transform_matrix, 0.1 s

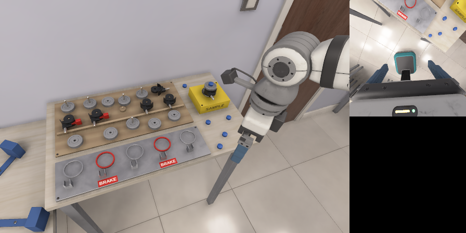R 490 -87 1190, 0 0 -100, 0 -100 0, 110. Base. Camera 509 255 1594, 30 -58 -76, -85 -52 6
matrix: 1.000 0.000 0.000 0.490 0.000 -1.000 -0.003 -0.087 0.000 0.003 -1.000 1.190; gripper: 0.110
base: 0.000 0.000 0.000

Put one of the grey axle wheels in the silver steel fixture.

matrix: 1.000 0.000 -0.001 0.490 0.000 -1.000 -0.002 -0.087 -0.001 0.002 -1.000 1.191
base: 0.038 -0.004 0.119
